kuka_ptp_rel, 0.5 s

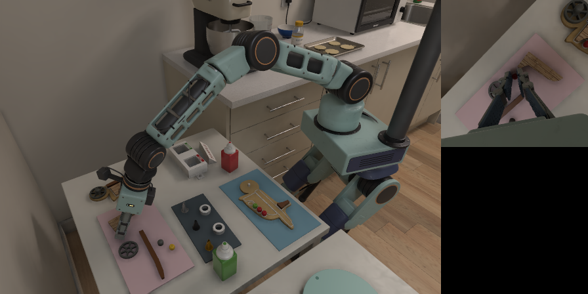R joints -7 61 17 63 -37 43 -131, 752 149 32, 37 -8 -93, -21 -98 0, 15. Torso joints 281. Base. Camera 631 734 703, -21 -77 -60, -96 27 -1

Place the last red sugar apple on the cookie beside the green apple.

PTP_REL {A1 0.34, A2 -3.60, A3 0.31, A4 3.13, A5 0.36, A6 0.61, A7 0.54}
GRIP(9.5)
